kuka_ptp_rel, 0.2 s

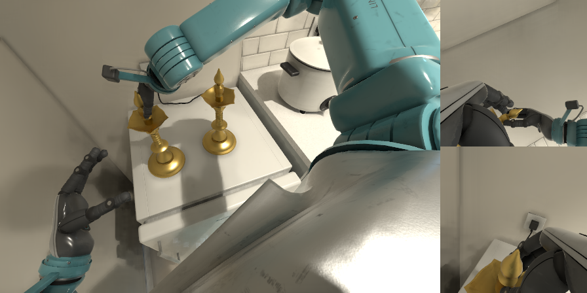R joints 122 45 -120 128 52 -65 131, 491 -145 252, 20 39 -90, 89 -46 0, 18, tips 11 31 123, 25 64 126, 6 64 125. L joints -5 21 -29 130 85 -13 35, 347 -6 278, 0 -94 35, -100 0 0, 96, tips 15 12 123, 21 -106 124, 4 -106 125. Torso joints 364. Base. Head -43 53. Camera 104 -50 561, 44 -40 -80, -68 -74 0

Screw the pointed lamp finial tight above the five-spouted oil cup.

R: PTP_REL {A1 -1.21, A2 -8.74, A3 2.57, A4 -2.03, A5 5.66, A6 -15.17, A7 17.83}
R: GRIP(2.1)
R: SET_thumb({thumb_x 1.0, thumb_y 4.8, thumb_z -2.2})
R: SET_index({index_x -0.1, index_y -3.2, index_z -1.0})
R: SET_middle({middle_x 0.1, middle_y -2.3, middle_z -1.7})
L: PTP_REL {A1 -0.05, A2 -0.11, A3 0.01, A4 0.15, A5 -0.68, A6 -0.09, A7 0.56}
